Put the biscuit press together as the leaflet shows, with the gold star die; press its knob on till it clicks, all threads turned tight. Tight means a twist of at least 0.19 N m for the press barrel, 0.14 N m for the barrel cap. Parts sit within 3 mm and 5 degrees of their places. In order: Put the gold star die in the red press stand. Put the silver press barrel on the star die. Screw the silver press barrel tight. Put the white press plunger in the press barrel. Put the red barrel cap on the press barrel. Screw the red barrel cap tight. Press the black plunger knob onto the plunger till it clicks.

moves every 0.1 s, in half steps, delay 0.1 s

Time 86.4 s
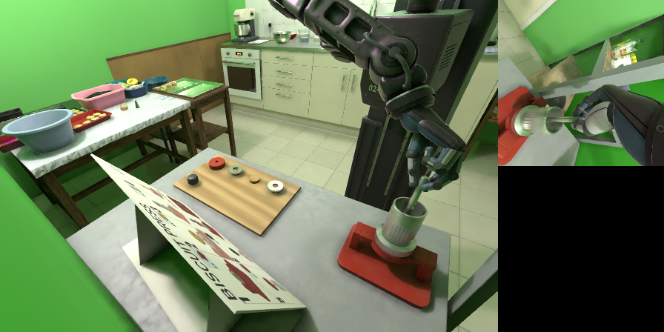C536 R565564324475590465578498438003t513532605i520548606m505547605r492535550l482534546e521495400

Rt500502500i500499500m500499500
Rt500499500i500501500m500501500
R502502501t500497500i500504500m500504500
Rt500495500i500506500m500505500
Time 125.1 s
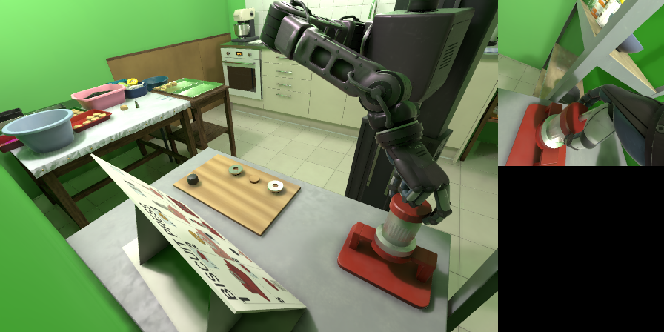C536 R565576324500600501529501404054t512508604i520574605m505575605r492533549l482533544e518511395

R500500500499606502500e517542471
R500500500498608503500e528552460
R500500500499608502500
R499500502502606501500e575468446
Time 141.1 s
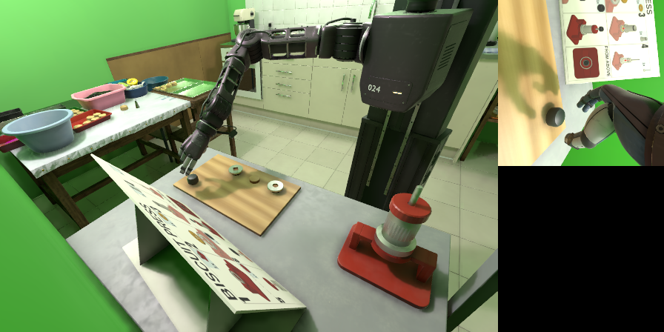C536 R444600398447584513476500403048t513509604i520569605m505570605r492534556l482533551e498529466

R502544497
R501546498
R503542499
R503536499
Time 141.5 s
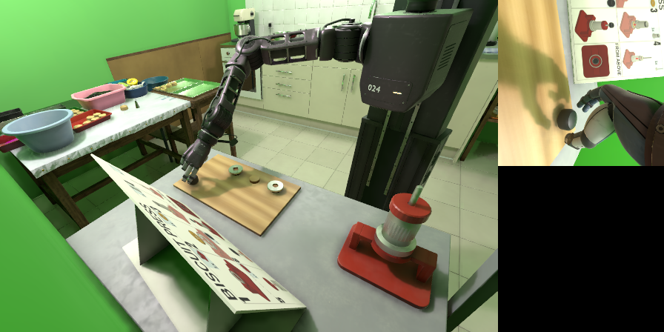C536 R444609397448584513476500403048t513509604i520569605m505570605r492534556l482533551e497534464

R503520499
hold
hold
Rt500505500i500495500m500495500
hold
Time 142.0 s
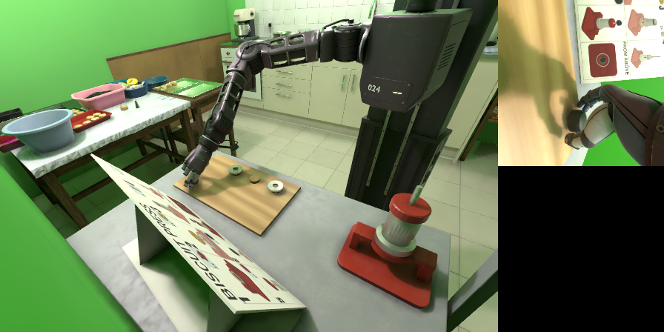C536 R444612397447584513476500403048t513509604i520569605m505570605r492534556l482533551e498537463

Rt500505500i500495500
Rt500504500i500495500m500496500
Rt500504500i500495500m500496500
Rt500504500i500495500m500496500
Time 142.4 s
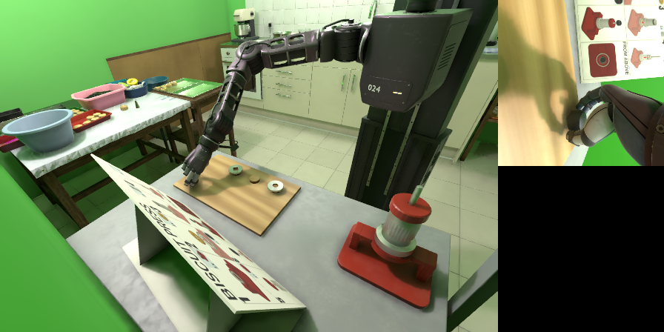C536 R444612397447584513476500403036t513515604i520563605m505564605r492534556l482533551e498537463

Rt500504500i500495500m500496500
Rt500499500i500501500m500496500
Rt500503500i500499500m500499500r500500499
Rt501511498i499496499m500497499r500500498l500500498
Rt501518496i499492498m500495498r500500497
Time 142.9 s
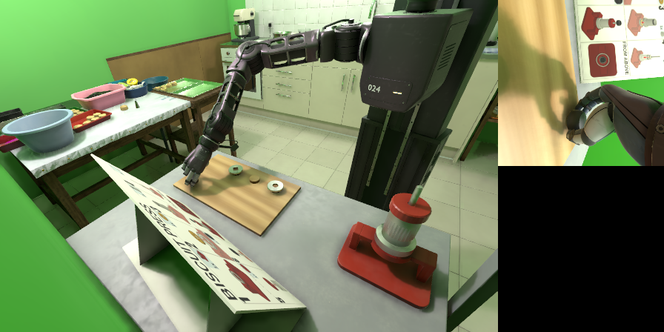C536 R444612397447584513476500403033t513516605i520561605m505561605r492534556l482533550e498537463

Rt501513497i499494499m500495499l501500498
Rt501513497i499492498m500494498r500500498l501500498
Rr500500498
Rr500500498l500500498
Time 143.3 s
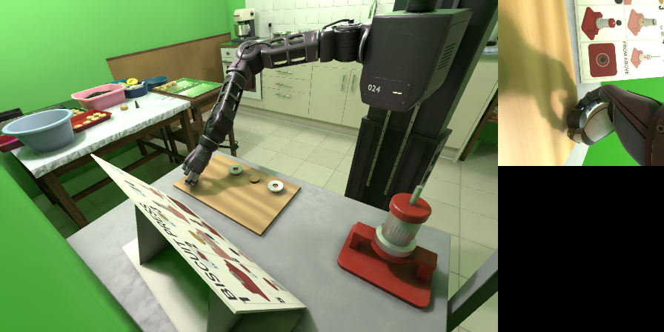C536 R444612397447584513476500403030t513518604i520560605m505561605r492534553l483533548e498537463

Ri499493499r500500498l500500498
hold
Rt501514497r500500498l500500498
R505488499500498500500
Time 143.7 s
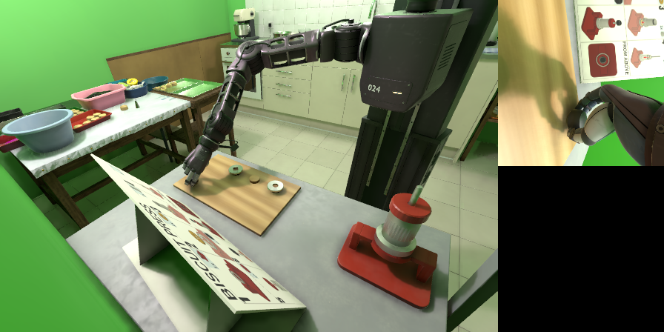C536 R444612397447584513476500403030t513518604i520560605m505561605r492534550l482533545e498537463

R509468496500494500500
R530450485499486502500i499492498r500501498l500501499
R559446467500480500500e501462514
R584448451500478500500e501466510
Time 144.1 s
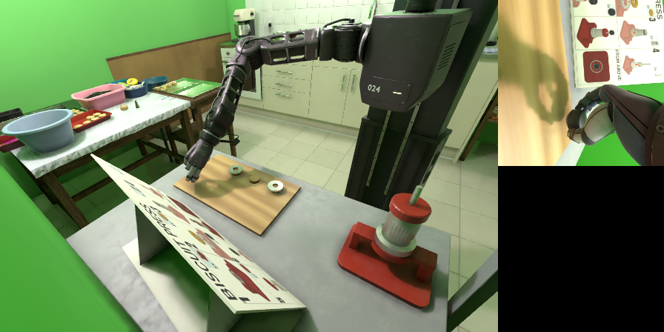C536 R449605394446584509483500401030t513518604i520560605m505561605r492534548l482534544e498532466

R595450444500478500500t501516496i499492498m500493498r500501499l500501499e498470499
R599452442500476500500t501518496i499491498m500492498
R599454442500476500500
R598452443500476500500r499501499
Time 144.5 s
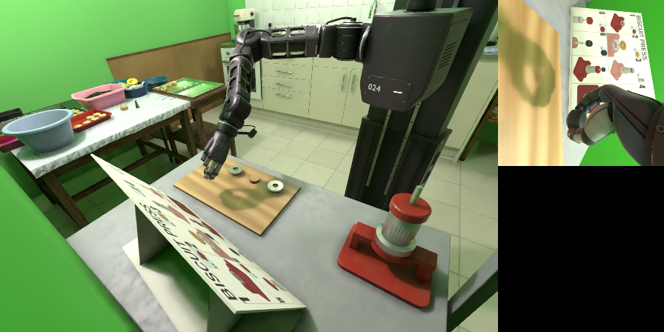C536 R468596383445584500499500400029t513518604i520559605m505560605r492535547l482535543e497527465

R598452443500476500500i499490498
R599452442501476498500e495470465
R596454442501476498500e495466458
R596452442500476500500e496466456
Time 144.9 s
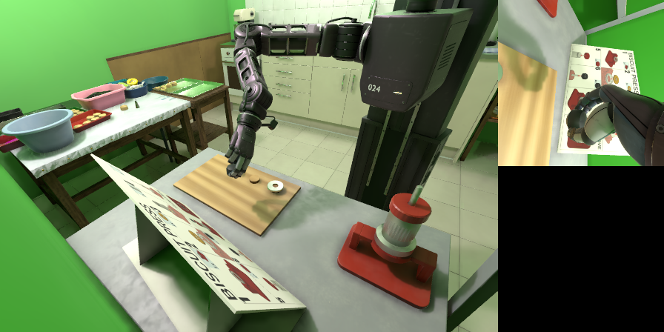C536 R487586372446584492515500401029t513518604i520559605m505560605r491536547l482535543e496522458

R596452442500476500500e498468448
R596454442500476500500e500466444
R596452442500476500500
R595452444500476500500
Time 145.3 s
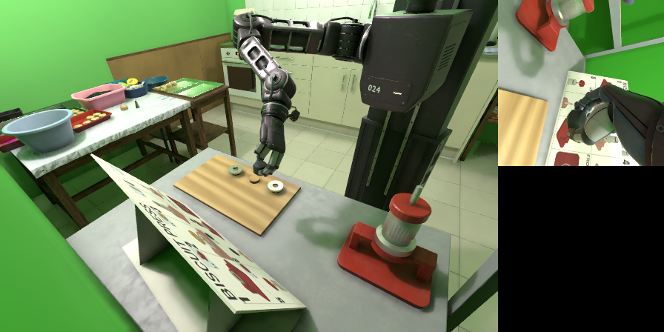C536 R505577360448584483531500405029t513518604i520559605m505560605r491536547l482535543e496515447

R598452443500476500500
R595454444501476498500
R598452443500476500500
R596452442500476500500e527456426
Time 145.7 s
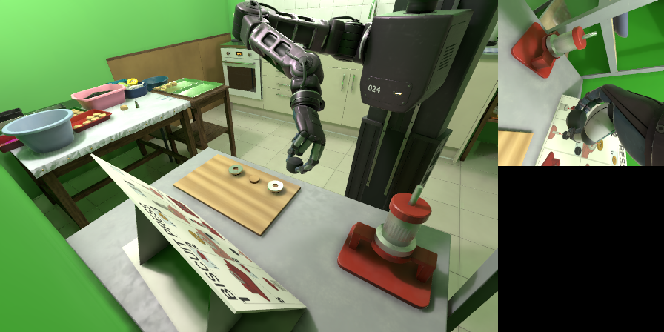C536 R524568349451584475546500411029t512518604i520559605m505560605r491536547l482535543e499508433

R596452442498476499500e533454427
R595454444498476499500
R595454444500476500500
R595452444500476500500
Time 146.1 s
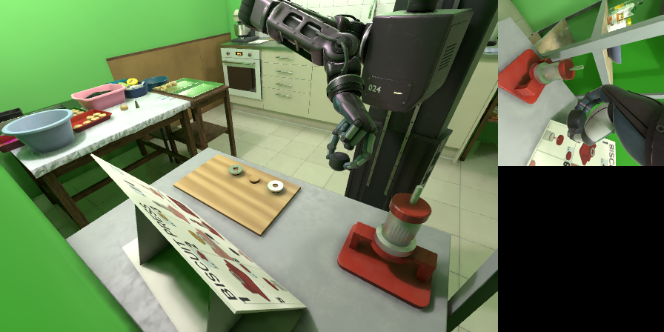C536 R542559338456584468559500420029t512518604i520559605m505560605r491536547l482535543e507500419

R596452442500476500500
R595462444498476499500
R591478447498474499500e551480440
R570502460500476500500e537496452
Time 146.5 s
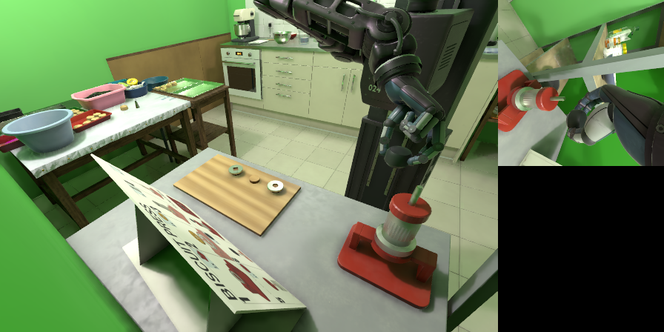C536 R561552327462584461572500431029t512518604i520559605m505560605r491536547l482535543e517494406

R538524478500482500500
R514532492500488500500t502518495
hold
R500506500498498499500
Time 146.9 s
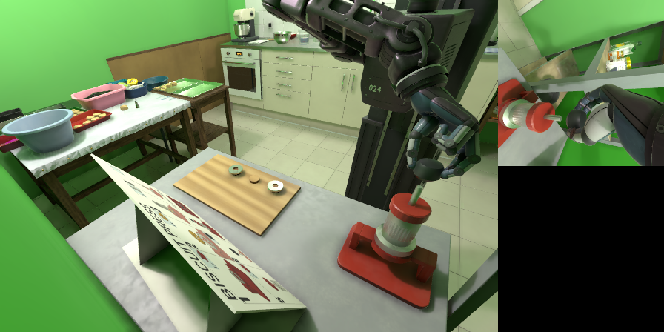C536 R566556323466584458578501438029t513518604i520559605m505560605r491536547l482535543e519497401

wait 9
R502500501
hold
hold
R502514501504500498500
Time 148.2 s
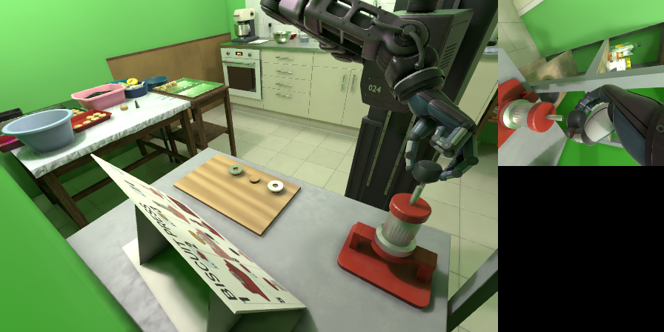C536 R565556324466584457578500438029t513518604i520559605m505560605r491536547l482535543e518497402

R502526501505500496500
R502530501
R501522498
R503514499
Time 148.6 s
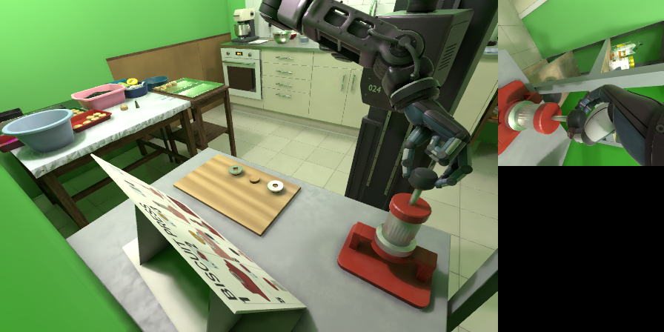C536 R565561324468585459578499438029t513518604i520559605m505560605r491536547l482535543e517501400

hold
hold
hold
R502506501t504527491i498485496m500487495
R502514501t505533487i497482494m500484493
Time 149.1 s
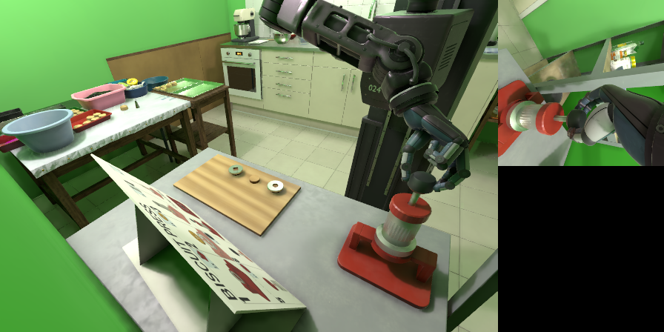C536 R565562324468585459578499438029t513518604i520559605m505560605r491536547l482535543e517502400

R502518501t505534486m500483493
R502518501t504535486i497481494
R502522501m499483494
R500526500
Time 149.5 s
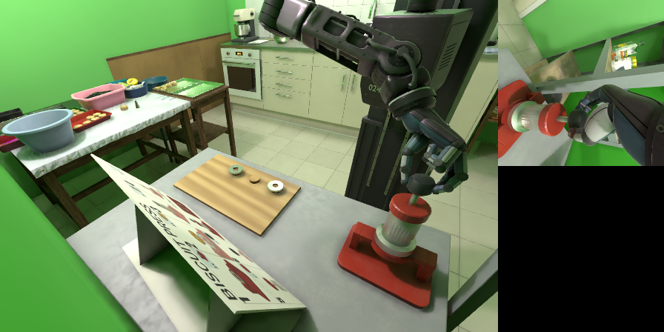C536 R566564324468585458578499438028t511519604i519559605m505560604r491536547l482535543e517503400

R499526497
Rt506535486
hold
hold
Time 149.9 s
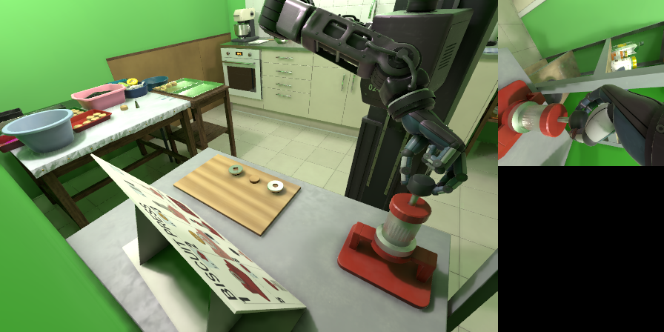C536 R566564324468585458578498437028t508519604i519558605m503560605r491536547l482535543e516505399

R498506496t507531488i499484495m502485495
R498492496t507529490i500486496m502486496
R498478496t506527491m502487496
R500464500t504525492i499487497
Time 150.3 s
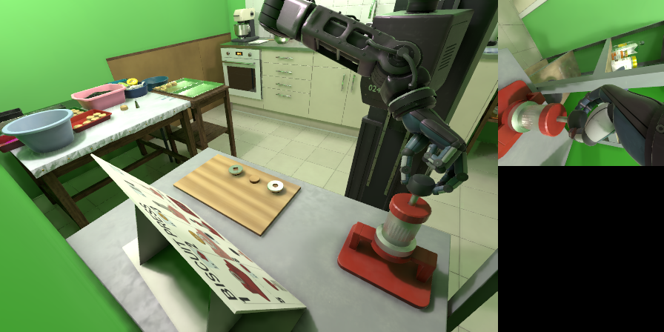C536 R565563323468585459578499438028t511519604i521558605m505560605r491536547l482535543e517503400

R502458501t502525492i498488497m500488496e513458510
R502462501t502524493e511464509
R503476499t502523493m499489496
hold
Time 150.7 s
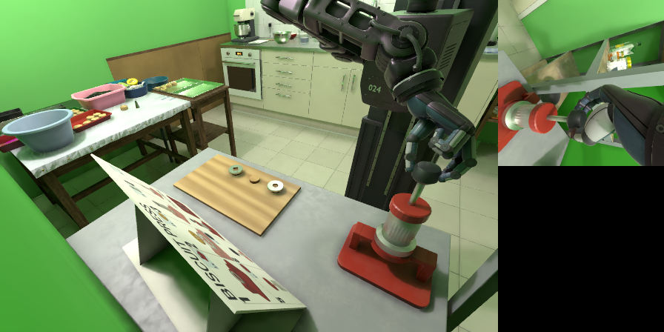C536 R566556324468585459578499438029t511518604i521559605m505560605r491536547l482535543e518496402

hold
hold
Rt501522494i498489497m500489497
hold
hold
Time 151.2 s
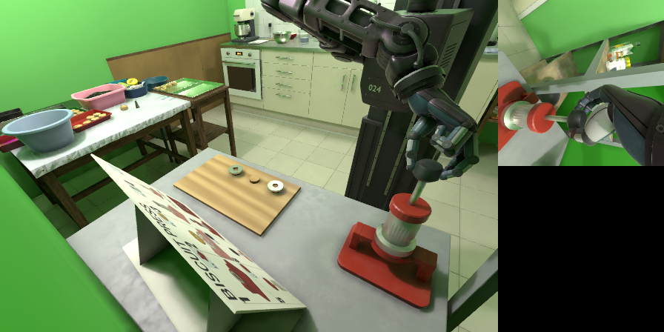C536 R565556324468585459578499438029t511518604i521559605m504560605r491536547l482535543e518496402

R502512501
R502522501
R502532501
R502530501
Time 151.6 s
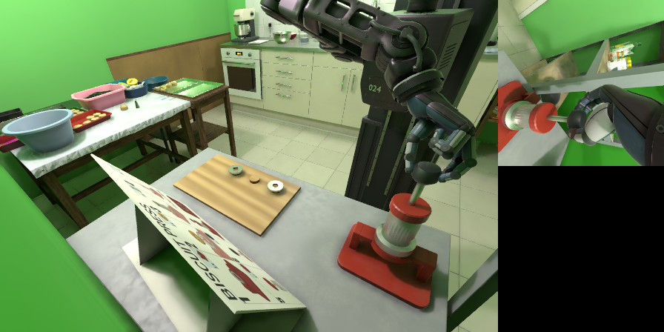C536 R565558324468585459578499438029t511518604i521558605m504560605r491536547l482535543e518499401

R502526501
R502520501t501517496i498492498m500492497
R503512499t500506499i499497499m500497499
Rt500499500i500501500m500501500
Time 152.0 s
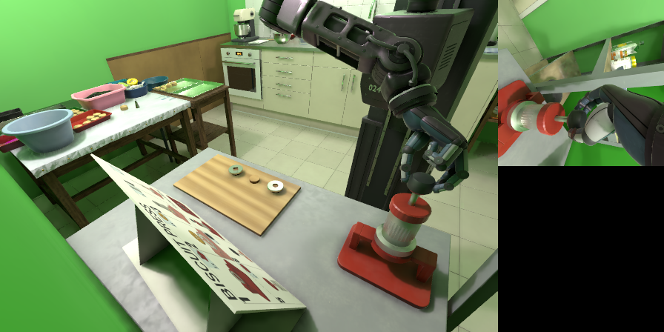C536 R565563324468585459578499438029t511518605i520559605m504560605r491536547l482535543e517503400

Rt500497500i501503500m500503500
Rt500495500i501505500m500505500
Rt501491500i500510500m500510500r500499503l500500501
Rt502494500i499508500m501506500l500498505
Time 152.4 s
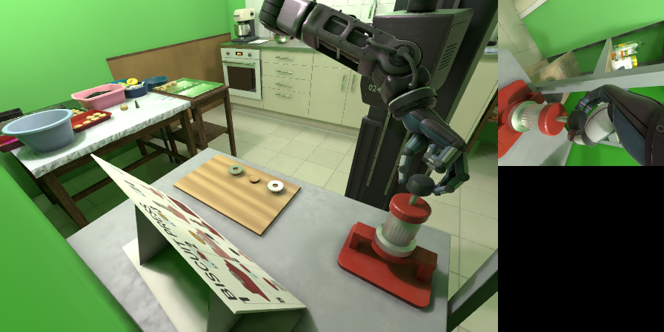C536 R566563324468585459578499438035t511515605i521562605m504563605r491536547l482535543e517503400

R502500501i499504500m501503500r500498506l500499503
Rt501500500
Rm500499500r500500503l501499502
Rt500501500r500500503l501499503
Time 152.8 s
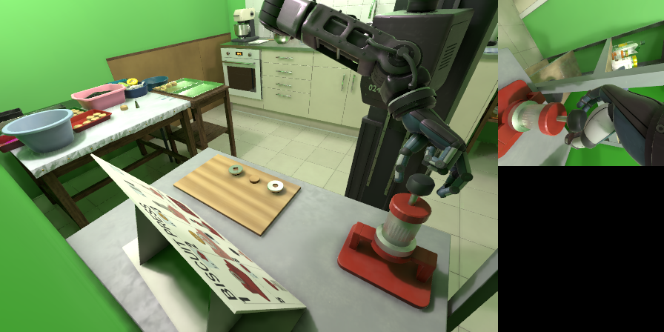C536 R565564324468585459578500438047t512509605i520569605m505569605r491534553l482533547e517503400

hold
hold
R503478499t500488500i500512500m500512500l500500501
R502454501
R503428515503500499500
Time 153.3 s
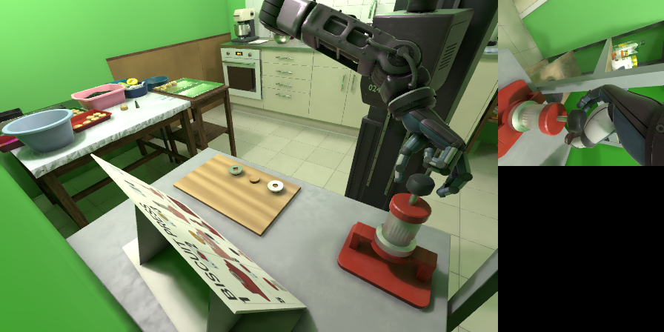C536 R565561323468585459578499438057t512505605i520574606m505574606r491534555l482533549e517500401

R504416533e509428544
R507426560505500496500e499436557
R508448578506500497500e491452564
R505470575506500497500e487470555
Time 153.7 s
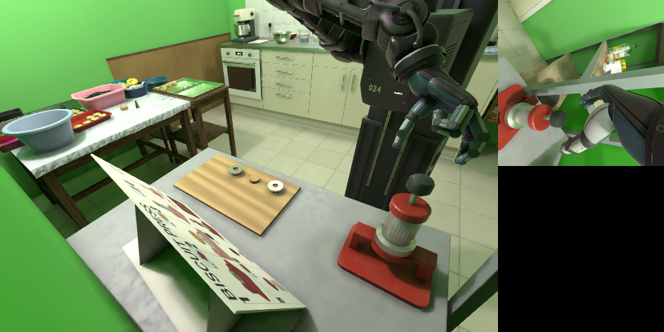C536 R566547332469587461578500438070t512498605i520580605m505581605r491534555l482533550e517488411

R505480556506500497500
R505490528
R504498509
hold
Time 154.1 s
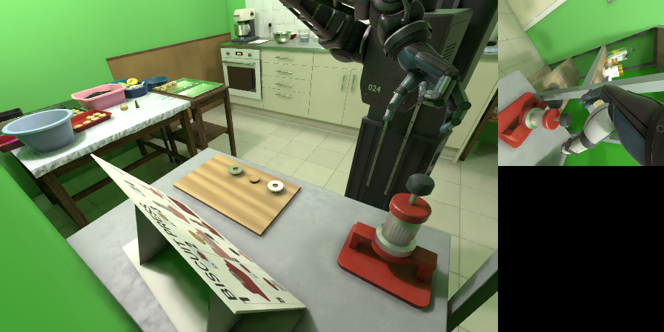C536 R567543341471588463578500438070t512498605i520580605m505581605r491534555l482533550e516485416

hold
hold
hold
hold
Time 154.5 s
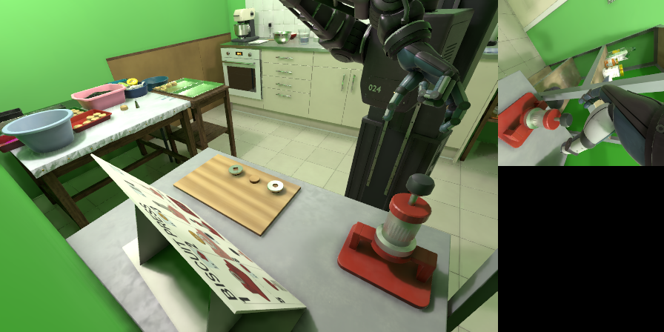C536 R567543341471588464578500438070t512498605i520580605m505581605r491534555l482533550e516485416

hold
hold
hold
hold
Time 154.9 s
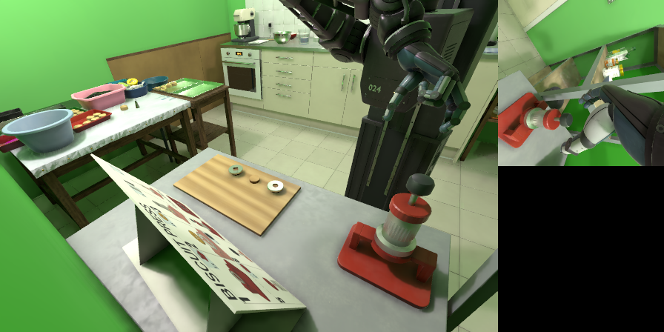C536 R567543341471588464578500438070t512498605i520580605m505581605r491534555l482533550e516485416

hold
hold
hold
hold
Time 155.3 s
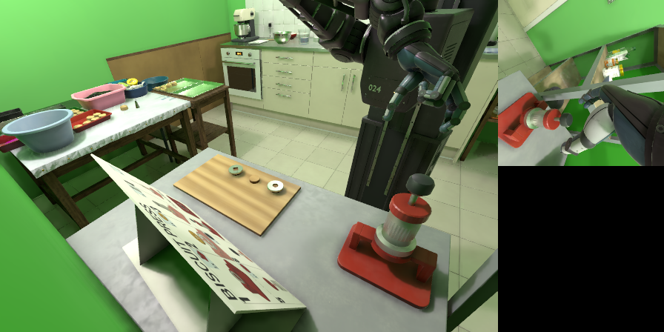C536 R567544341471588464578500438070t512498605i520580605m505581605r491534555l482533550e516485416

done
